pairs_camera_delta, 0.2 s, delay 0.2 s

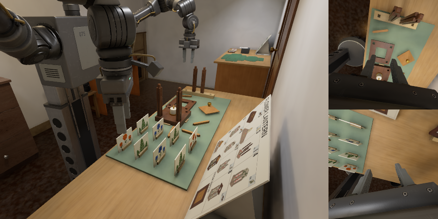R -99 27 439, 1 89 47, 4 46 -88, 58. L 145 -296 1085, 1 89 46, 88 21 -43, 38. Base. Camera 1312, -1 -89 -46

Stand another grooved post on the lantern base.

R: position x=+0 y=+0 z=+0 rotation rx=-0.1 ry=-0.1 rz=+0.1 | L: position x=+55 y=-21 z=+82 rotation rx=+0.3 ry=+0.1 rz=-0.3 | base forward=+0 left=+0 turn_left=+0.0
